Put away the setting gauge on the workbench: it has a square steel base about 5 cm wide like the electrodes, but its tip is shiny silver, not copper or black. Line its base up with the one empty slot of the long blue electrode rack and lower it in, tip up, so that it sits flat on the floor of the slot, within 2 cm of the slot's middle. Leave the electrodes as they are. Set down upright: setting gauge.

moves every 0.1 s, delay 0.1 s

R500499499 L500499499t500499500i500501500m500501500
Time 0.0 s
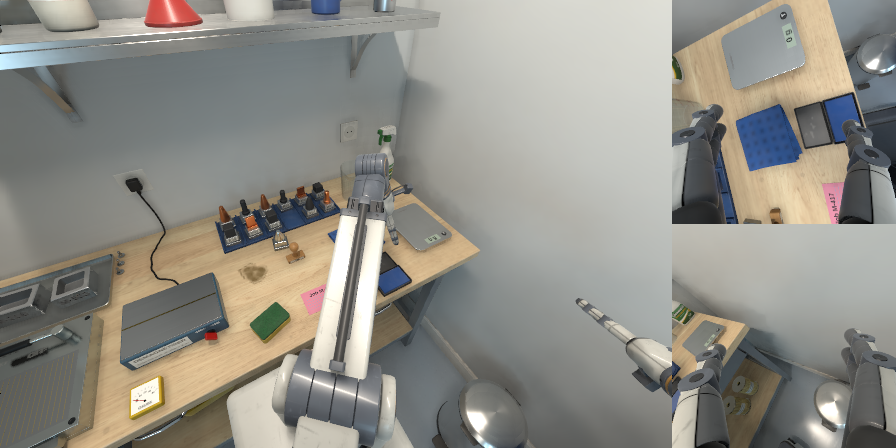C543 R647631314530550581581533451126t500425646i512574647m488574647e608603250 L538631397531590530517526405126t500575645i512426647m488426647e515585356

L492500501500496499500t500491500i500509500m500509500
L479501504500489498500t500488500i500512500m500512500
L469501509501484496500t500489500i500511500m500511500
L466501513501482496500t500491500i500511500m500511500
L465502514500482496500t500493500i500511500m500511500
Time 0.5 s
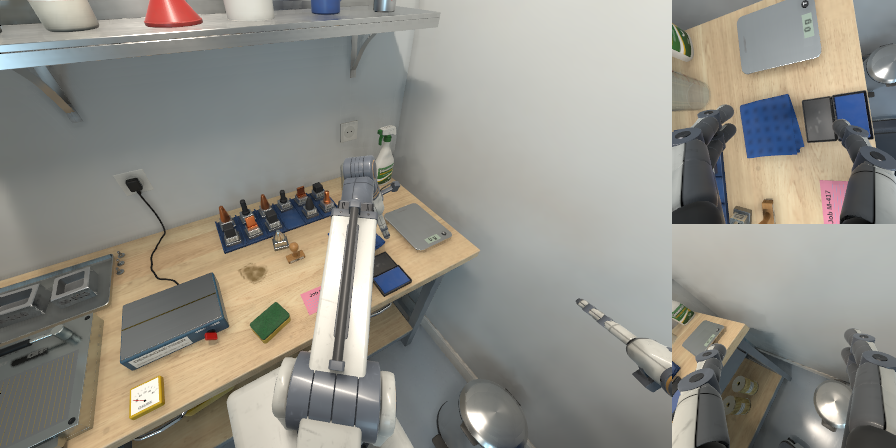C543 R647631314529550581581533451126t500425646i512574647m488574647e608603250 L529632400529589536534525409107t500563646i512438647m488438647e510586355

L465502514500482497500t500494500i500511500m500511500
L464502513501481497500t500494500i500510500m500510500
L464502511501481496500t500494500i500504500m500504500
L464502509501482496500t500493500i500504500m500504500
L464502508501482497500t500501500
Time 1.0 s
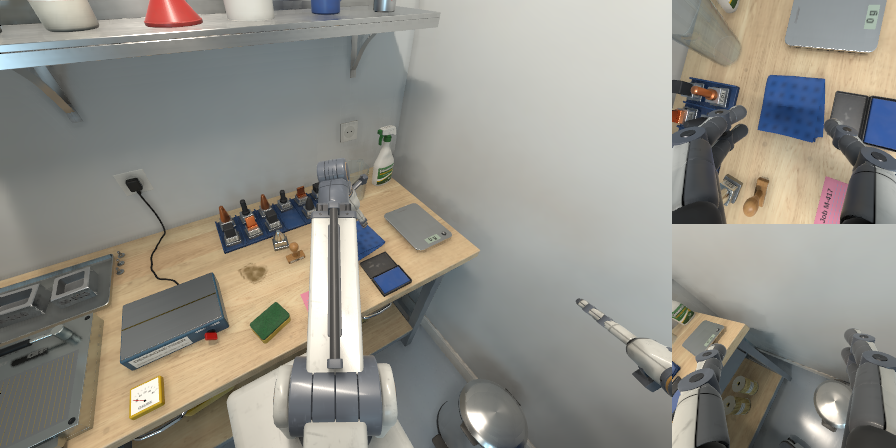C543 R647631314529550582581533451126t500425646i512574647m488574647e608603250 L510634407522587545564521426085t500553646i512451647m488451647e499588356

L464502507500482497500t500491500i500511499m500511499
L463503506500482497500t500497500i500501500m500501500
L463503504501481496500t500494500i500503500m500503500
L464503502501481496500t500500499i500495500m500495500
L465504501501482497500i500497500m500497500
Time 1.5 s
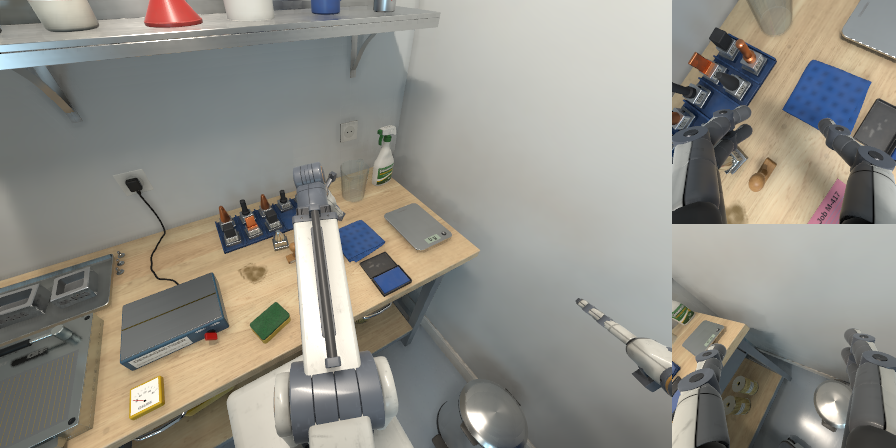C543 R647631314529550582581533451126t500425646i512574647m488574647e609603250 L488636411511585552588516456074t500547646i512456647m488456647e486591356

L466504500500482497500
L466505499500482497500t500501500
L466505498501482496500
L467506497501481496500
L469507496500481497500
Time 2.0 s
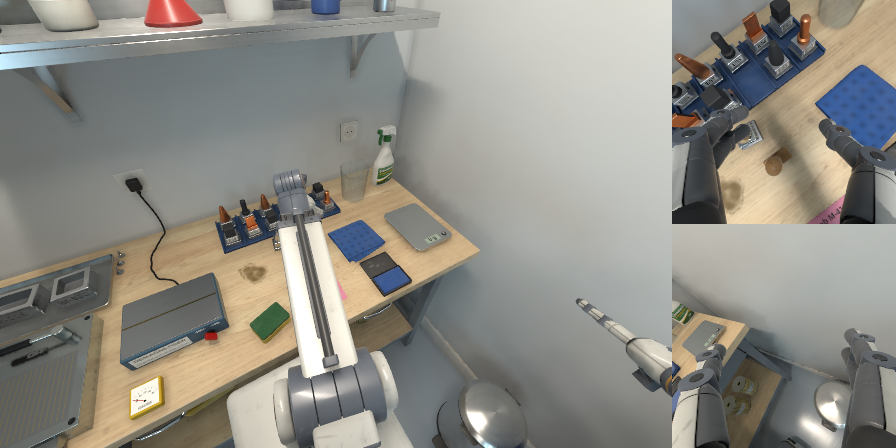C543 R647631314529550581581533451126t500425646i512574647m488574647e609603250 L471639411500584554598510484077t500548645i512454647m488454647e479593355

L470509496500482497500
L470511495500482497500
L472512496501482496500
L473514498501483497500
L478515500500485497500
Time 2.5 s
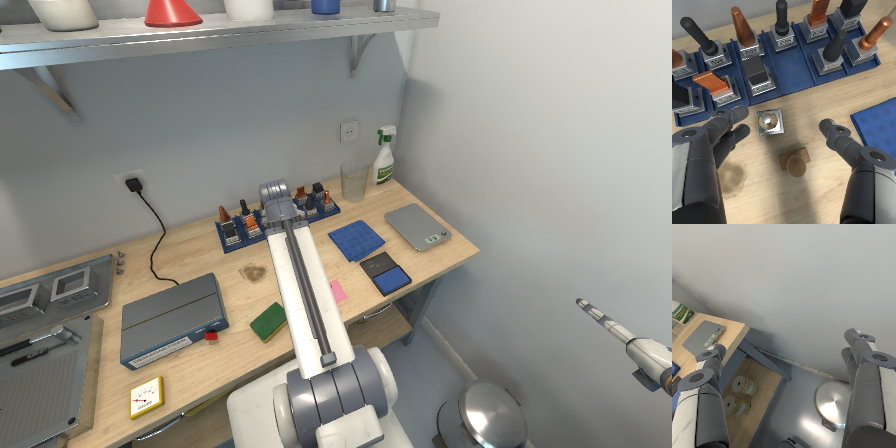C543 R647631314529550581581533451126t500425646i512574647m488574647e609603250 L455645409488584552598503518077t500548645i512454647m488454647e472598354

L483513501500488498500
L490509500500492499500
hold
hold
hold
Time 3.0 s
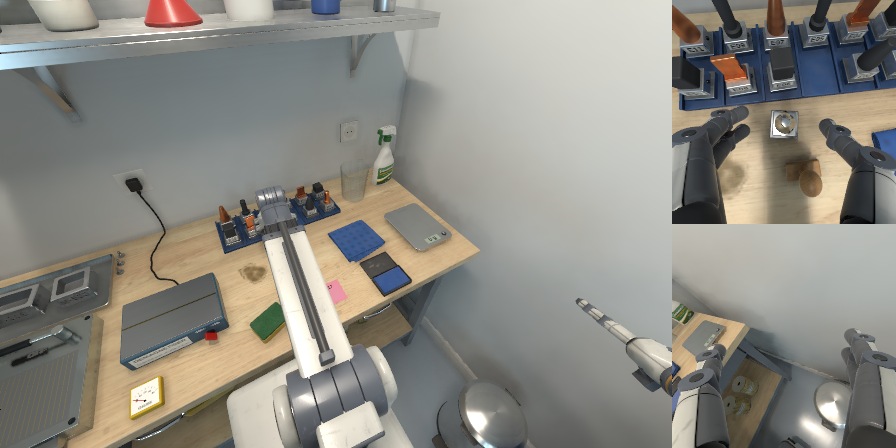C543 R647631314529550581581533451126t500425646i512574647m488574647e609603250 L449651409482585550594500533077t500548645i512454647m488454647e469602356

hold
hold
L500498499
hold
L500498499
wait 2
L501510500t500499500
L502522501t500493500i500505500m500505500
L501528502t500497500i500503500m500503500
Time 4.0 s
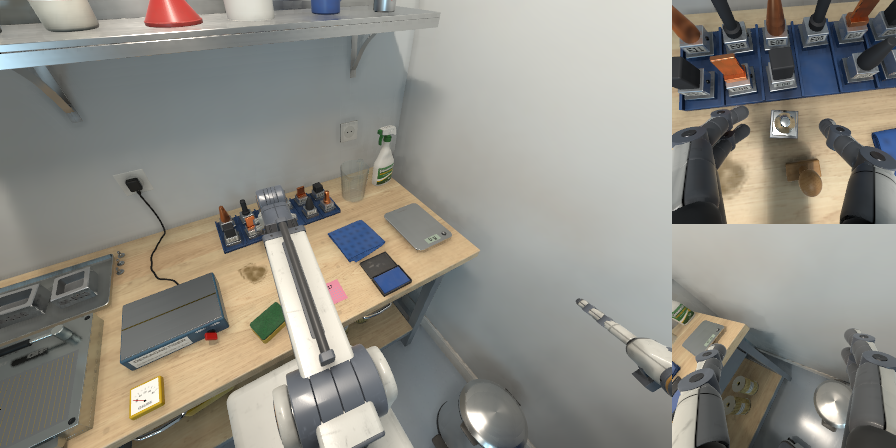C543 R647631314529550581581533451126t500425646i512574647m488574647e609603250 L449652409482585550595500533077t500548645i512454647m488454647e469603356

L501529501t500493500i500505500m500505500
L501526500t500498500
L500521500t500496500i500505500m500505500
L500515500t500493500i500506500m500506500
L500510499t500482497i500514498m500514498
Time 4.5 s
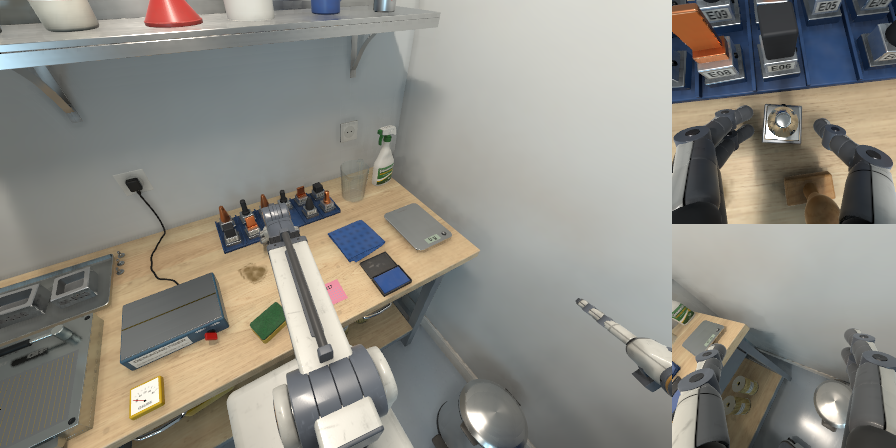C543 R647631314529550581581533451126t500425646i512574647m488574647e609603250 L449668410482585550595500533064t500541645i512460647m488460647e470616356

L500505499t500496500i500503500m500503500
Lt500504500i500498500m500498500
hold
hold
Lt500495500i500505500m500505500
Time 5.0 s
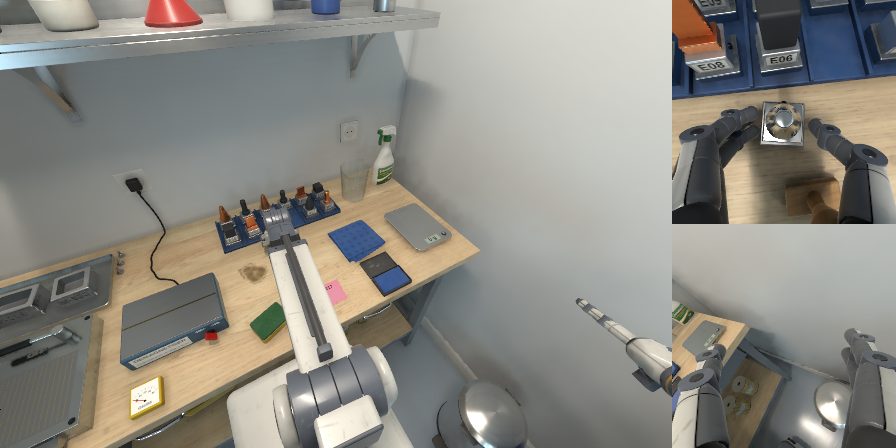C543 R647631314529550581581533451126t500425646i512574647m488574647e609603250 L449670410482585550595500533056t500537645i512463646m488463646e470617356

Lt500488500i500512500m500512500
hold
Lt500488500i500512500m500512500
L500499499501500499500t500499500i500501500m500502500
Lt500489497i500508498m500509498
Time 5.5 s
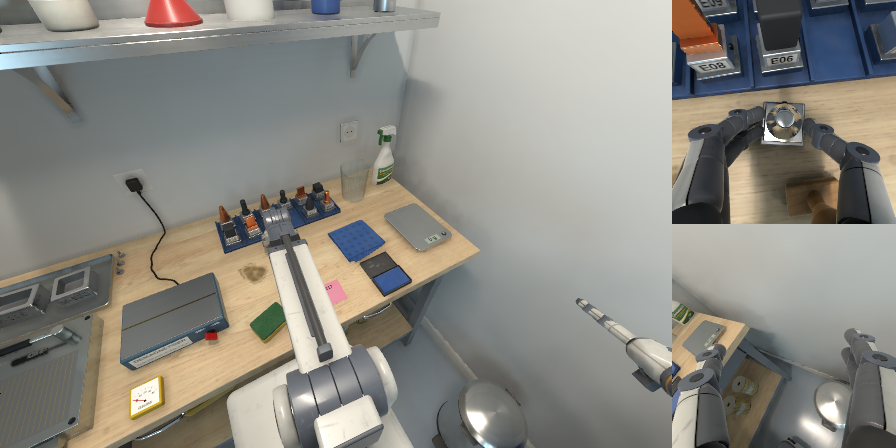C543 R647631314529550581581533451126t500425646i512574647m488574647e609603250 L449670410482585550595500533039t500528646i512472647m488472647e469617356

Lt500479492i500516495m500516495
Lt500473489i500521493m500520494
L501499500m500520494
L501498500t500473489i500522493m500523493
L501496500
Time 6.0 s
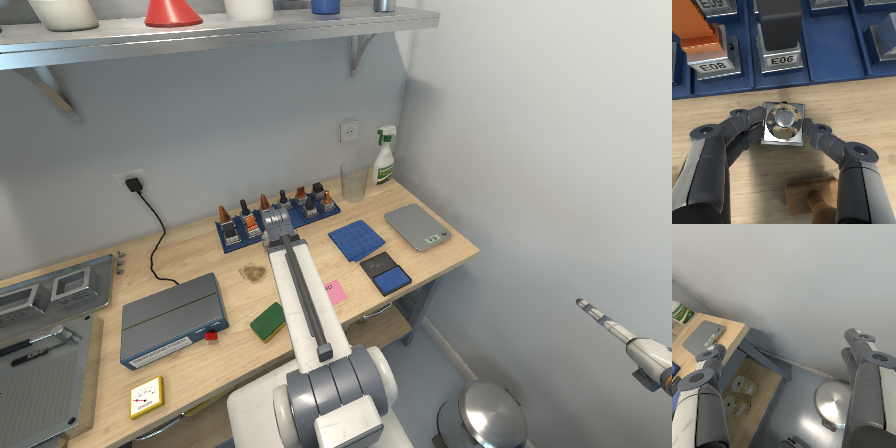C543 R647631314529550581581533451126t500425646i512574647m488574647e609603250 L449670410483585550595500533036t500526645i512473647m488472647e469617356

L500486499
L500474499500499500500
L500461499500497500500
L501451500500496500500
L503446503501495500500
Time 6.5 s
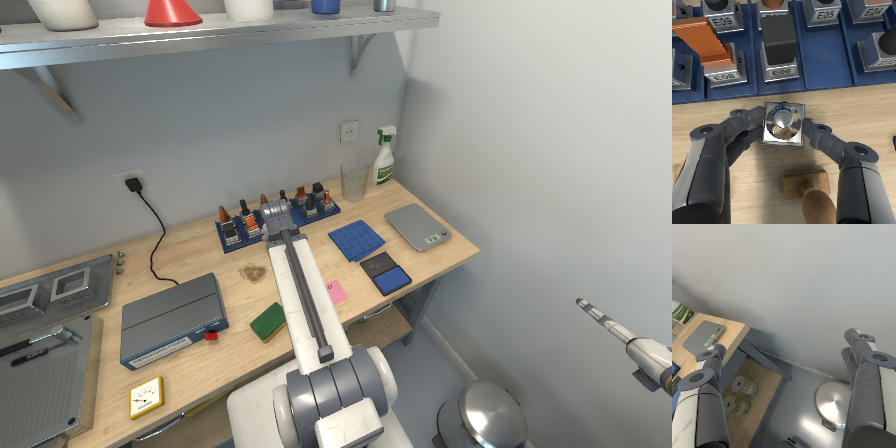C543 R647631314530550581581533451126t500425646i512574647m488574647e609603250 L450661410482585550594500534036t500526645i512473647m488472647e470610356

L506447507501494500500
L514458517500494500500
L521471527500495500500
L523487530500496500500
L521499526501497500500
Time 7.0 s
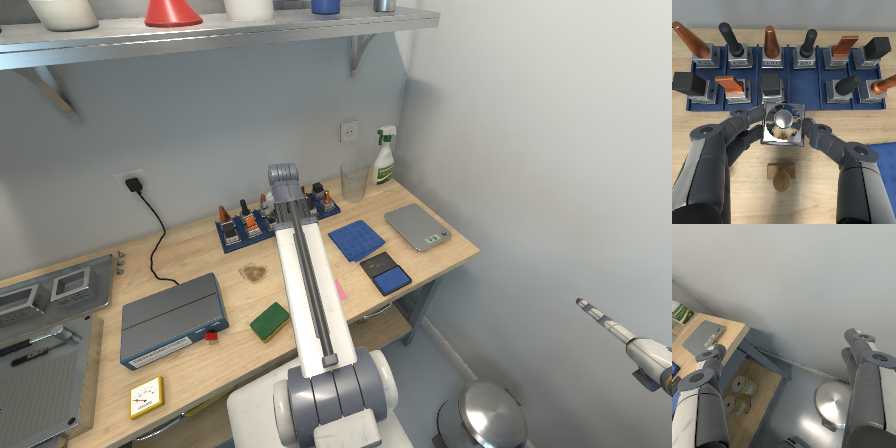C543 R647631314530550581581533451126t500425646i512574647m488574647e609603250 L456637419477585547590500544036t500526645i512473647m488472647e478591368

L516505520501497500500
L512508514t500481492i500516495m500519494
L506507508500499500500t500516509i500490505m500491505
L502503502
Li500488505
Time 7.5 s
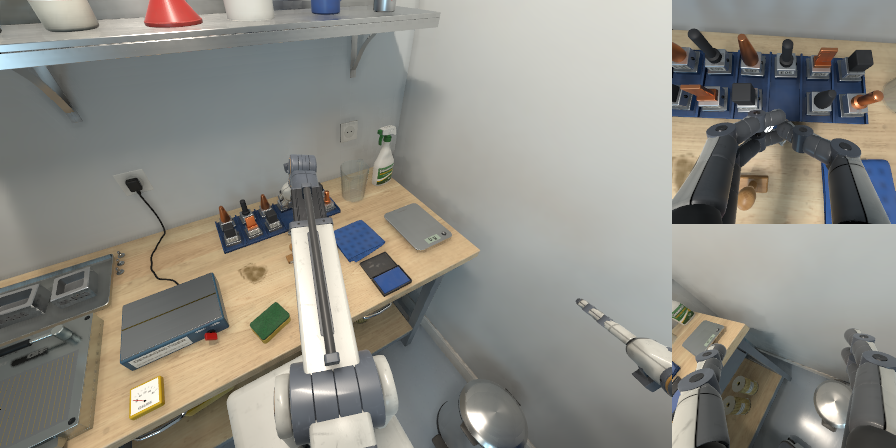C543 R647631314529550581581533451126t500425646i512574647m488574647e608603250 L462640428475585547588500548001t500508640i512490643m488490643e483594375

hold
Lt500504501i500497501m500497501
L500501498501504501500t500511500i500490500m500489500
L501504497502509502500t500518500i500482500m500481500
L501506496502512503500t500521500i500478500m500478500
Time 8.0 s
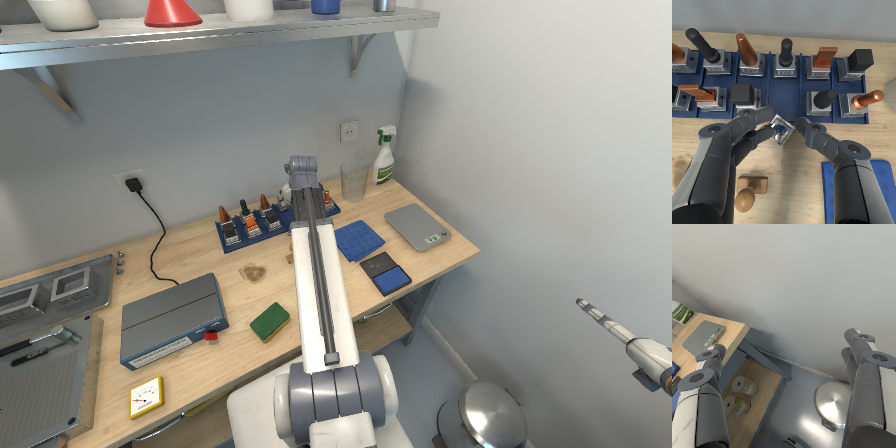C543 R647631314529550581581533451126t500425646i512574647m488574647e609603250 L463641428476584548590500544030t500525645i512477646m488477646e482595373

L501507496503514503500i500484500m500484500
L501507496503514503500
L500506495503513503500
L500506495502513503500
L501506496502514503500
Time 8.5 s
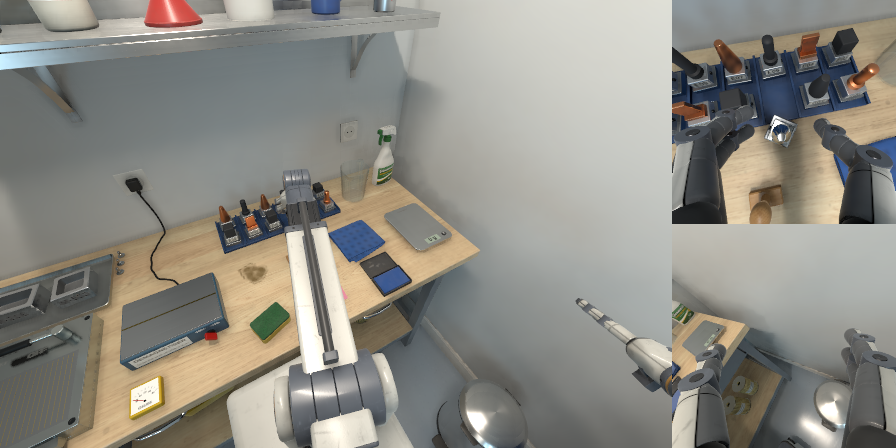C543 R647631314529550581581533451126t500425646i512574647m488574647e609603250 L463645426483581556597504523066t500543646i512459647m488459646e479599368

L501506496503514503500
L500507496503513503500
L500507496503513503500
L500506496502513503500
L501504497502509503500
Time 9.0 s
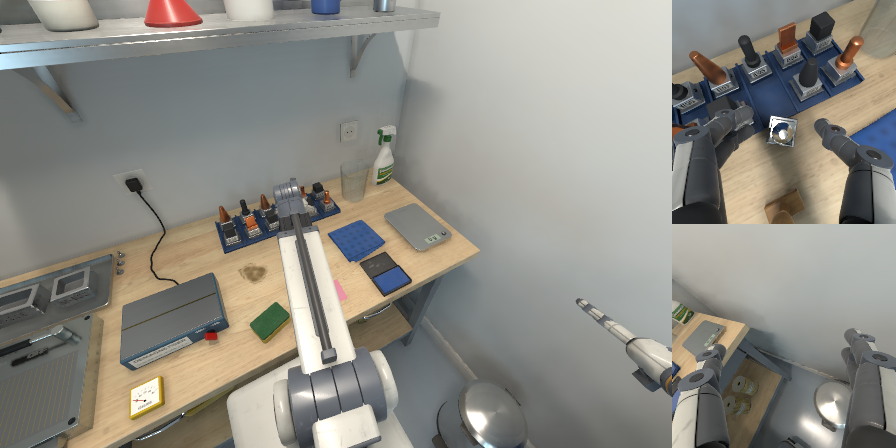C543 R647631314529550581581533451126t500425646i512574647m488574647e609603250 L464649425494577563600509499067t500543646i512458646m488458646e475604362

L500501498501504501500
L500499499
hold
hold
L499506498
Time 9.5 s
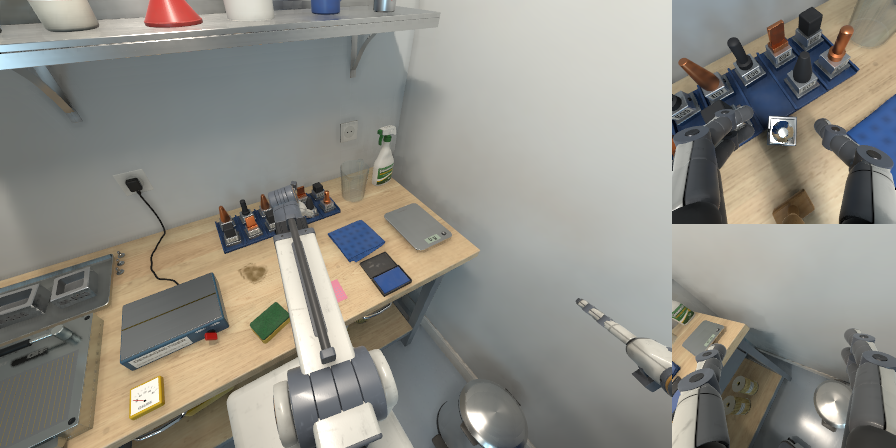C543 R647631314529550581581533451126t500425646i512574647m488574647e609603250 L464651424498576565599511490067t500543646i512458646m488458646e474606361

L498517498499500501500
L497524498
L497526499t500498500i500502500m500502500
L497523499500499500500t500496500i500503500m500503500
L498519500t500499500i500501500m500501500
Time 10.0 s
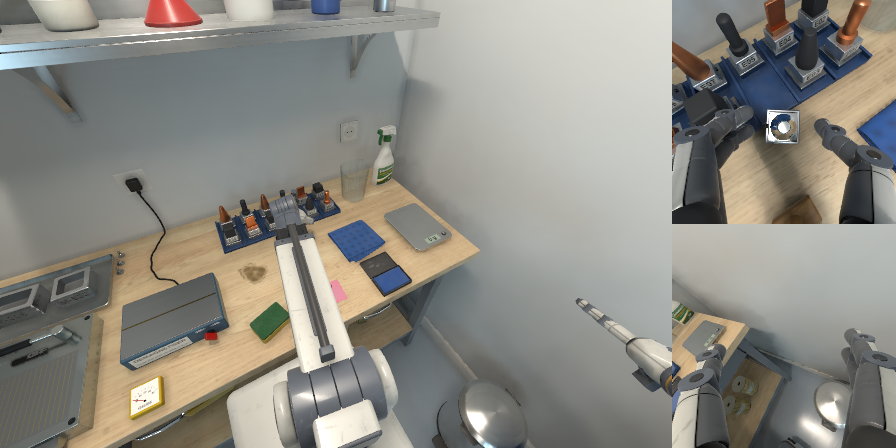C543 R647631314529550581581533451126t500425646i512574647m488574647e609603250 L463661424497577564599512490066t500542646i512459646m488459646e473615361

L499515501t500495500i500504500m500504500
L499511501t500485498i500512499m500512499
L499505500t500498500i500501500m500501500
Lt500503500i500499500m500499500
L500499499
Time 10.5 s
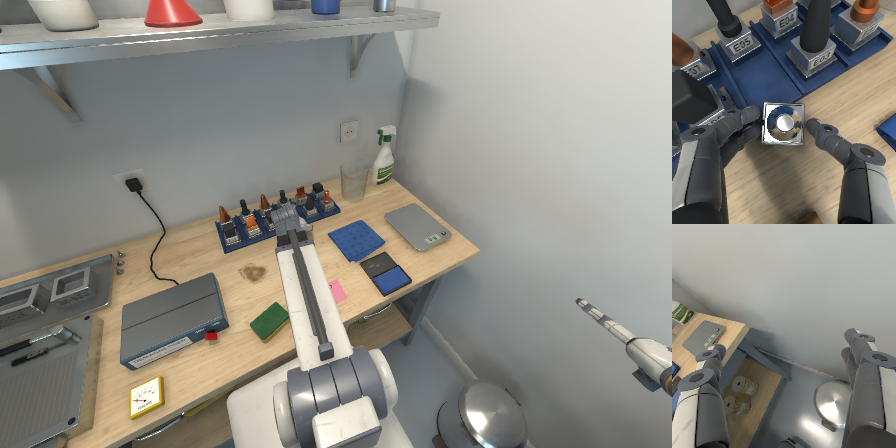C543 R647631314529550581581533451126t500425646i512574647m488574647e609603250 L462668424496577564599512491050t500533645i512466646m488466646e473619362

hold
Lt500498500i500502500m500502500
Lt500489500i500510500m500510500
Lt500488500i500512500m500512500
Lt500488500i500512500m500512500
